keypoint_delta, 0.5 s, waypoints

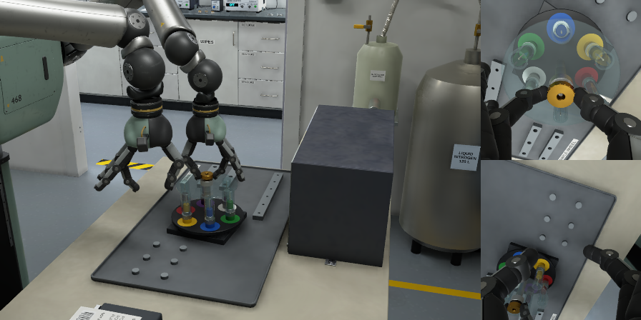R -177 464 991, 0 100 0, -99 0 -11, 49, tips 0 -34 144, 23 100 132, 0 32 146, -23 100 131. L -78 524 1179, -1 100 0, -100 -1 -8, 22, tips 0 21 144, 23 -80 144, 0 -19 145, -23 -79 145. Base. Camera 670, 0 38 92, 100 0 0

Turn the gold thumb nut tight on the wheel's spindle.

R500500500505500501496500500t500500500i500503497m500500500r500503497 L500500500496500499504499503t500501500i500500500m500499500r500499500 B500500500
